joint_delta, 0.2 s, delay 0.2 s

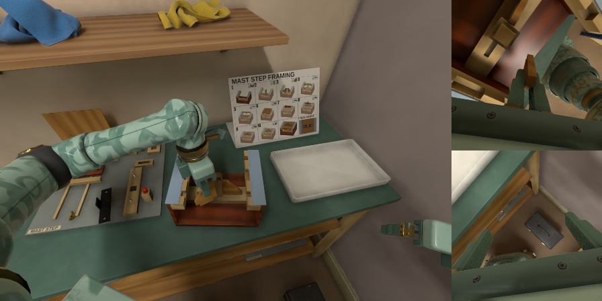R joints 25 60 -26 130 79 -104 79, 441 -311 143, 42 1 -91, 0 -100 -1, 110. L joints 56 45 -55 117 118 -122 -120, 401 176 140, -10 -18 -98, -69 -70 20, 8. Torso joints 317. Base. Head 20 46. Camera 150 27 586, 65 24 -72, 34 -94 0

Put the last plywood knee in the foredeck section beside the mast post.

R499499500499498501499500 L444458530423387432215492 B500500500
